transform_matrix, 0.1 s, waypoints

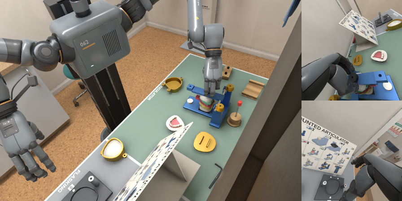R 469 -379 309, -1 0 -100, 98 -17 -1, 96, tips 17 -13 122, 29 106 123, 6 107 125, -18 107 121. L 533 232 141, 3 -3 -100, -71 70 -4, 36, tips 16 -20 123, 26 -73 124, 6 -73 125, -13 -40 67. Base. Camera 888 -260 766, -57 34 -75, 63 77 -14
right matrix: 0.174 0.985 -0.007 0.469 0.985 -0.174 0.003 -0.379 0.001 -0.008 -1.000 0.309; gripper: 0.096; thumb: 0.017 -0.013 0.122; index: 0.029 0.106 0.123; middle: 0.006 0.107 0.125; ring: -0.018 0.107 0.121
left matrix: -0.701 -0.712 0.027 0.533 -0.713 0.701 -0.029 0.232 0.001 -0.040 -0.999 0.141; gripper: 0.036; thumb: 0.016 -0.020 0.123; index: 0.026 -0.073 0.124; middle: 0.006 -0.073 0.125; ring: -0.013 -0.040 0.067
base: 0.000 0.000 0.000

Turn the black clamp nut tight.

right matrix: 0.171 0.985 -0.006 0.469 0.985 -0.171 0.004 -0.380 0.003 -0.007 -1.000 0.309
left matrix: -0.703 -0.710 0.028 0.533 -0.711 0.703 -0.028 0.231 0.000 -0.039 -0.999 0.141; gripper: 0.031; thumb: 0.017 -0.024 0.123; index: 0.026 -0.070 0.124; middle: 0.006 -0.068 0.124
base: 0.000 0.000 0.001
